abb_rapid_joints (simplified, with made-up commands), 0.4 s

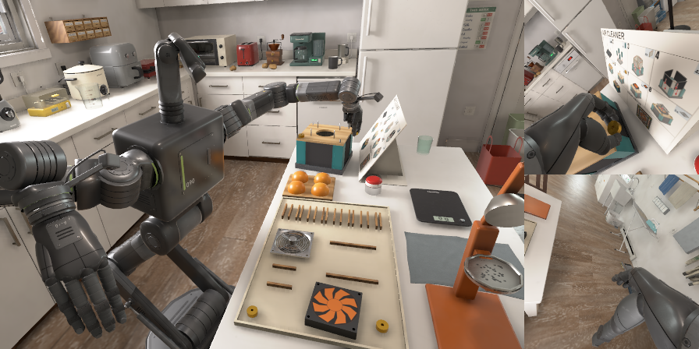R joints 71 125 -37 131 101 -73 37, 275 -455 1068, 0 0 -100, 94 -35 0, 96, tips 15 -12 123, 21 106 124, 4 106 125, -13 107 122, -28 104 102. L joints 129 86 -114 91 56 -101 93, 392 647 953, 1 -1 -100, 7 -100 1, 20, tips 15 -29 124, 24 -63 126, 5 -64 125, -10 -43 56, -22 -42 51. Torso joints 217. Base. Camera 676 -637 1452, -44 76 -47, 88 47 -6
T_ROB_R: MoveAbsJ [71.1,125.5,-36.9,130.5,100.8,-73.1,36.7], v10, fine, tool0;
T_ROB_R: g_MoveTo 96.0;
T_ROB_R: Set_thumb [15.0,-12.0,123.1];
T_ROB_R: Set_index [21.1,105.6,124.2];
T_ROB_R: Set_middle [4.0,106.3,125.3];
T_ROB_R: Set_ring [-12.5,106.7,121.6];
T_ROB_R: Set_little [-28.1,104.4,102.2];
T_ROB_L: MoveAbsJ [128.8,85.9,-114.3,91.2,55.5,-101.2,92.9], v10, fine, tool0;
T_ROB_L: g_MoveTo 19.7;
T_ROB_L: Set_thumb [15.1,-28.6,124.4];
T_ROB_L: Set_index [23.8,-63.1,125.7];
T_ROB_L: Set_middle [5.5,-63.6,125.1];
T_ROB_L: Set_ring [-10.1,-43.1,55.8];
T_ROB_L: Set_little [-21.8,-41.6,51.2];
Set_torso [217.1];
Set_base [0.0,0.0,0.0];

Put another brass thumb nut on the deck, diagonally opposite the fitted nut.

T_ROB_R: MoveAbsJ [71.0,125.4,-37.4,130.8,100.3,-72.8,36.9], v10, fine, tool0;
T_ROB_L: MoveAbsJ [128.9,83.0,-114.8,73.1,54.5,-103.3,94.3], v200, fine, tool0;
T_ROB_L: g_MoveTo 4.8;
T_ROB_L: Set_thumb [16.8,-44.2,119.7];
T_ROB_L: Set_index [23.0,-54.8,123.5];
T_ROB_L: Set_middle [6.0,-57.3,122.6];
T_ROB_L: Set_ring [-10.4,-42.6,55.9];
T_ROB_L: Set_little [-21.2,-41.2,51.7];
Set_torso [219.8];
